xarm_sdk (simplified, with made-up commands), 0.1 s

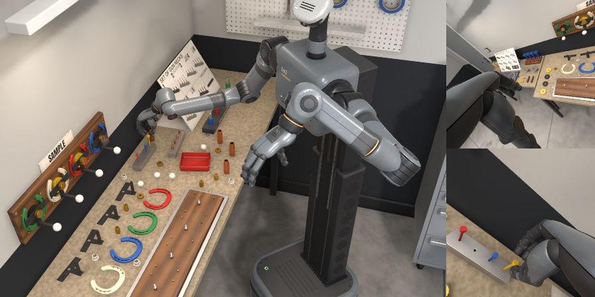R 528 -536 968, -1 0 -100, 71 -71 -1, 20, tips 17 28 124, 25 65 124, 6 65 124, -13 40 67. L 473 381 1431, 0 0 -100, -100 0 0, 96, tips 17 13 122, 29 -106 123, 6 -107 125, -18 -107 121. Base. Camera 1005 1250 2318, -33 -71 -63, -89 45 -3
right.set_servo_cartesian([528.1, -536.0, 968.2, -179.6, 0.5, 45.0])
right.set_gripper_position(180)
right.move_thumb(17.0, 28.4, 123.7)
right.move_index(25.2, 65.4, 124.4)
right.move_middle(5.6, 64.9, 124.3)
right.move_ring(-13.1, 40.2, 66.9)
left.set_servo_cartesian([472.6, 380.6, 1430.7, 180.0, 0.0, -90.0])
left.set_gripper_position(850)
left.move_thumb(16.9, 12.7, 121.9)
left.move_index(29.1, -106.0, 123.5)
left.move_middle(5.6, -106.9, 124.6)
left.move_ring(-18.0, -107.0, 121.0)
base.move(0.0, 0.0, 0.0)

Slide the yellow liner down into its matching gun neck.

right.set_servo_cartesian([528.4, -536.0, 957.2, -179.8, 0.5, 45.0])
right.set_gripper_position(120)
right.move_thumb(17.0, 33.4, 123.7)
right.move_index(25.2, 62.4, 124.3)
right.move_middle(5.6, 61.4, 124.3)
right.move_ring(-13.3, 40.4, 66.7)
left.set_servo_cartesian([472.1, 380.5, 1430.9, 180.0, 0.0, -90.0])
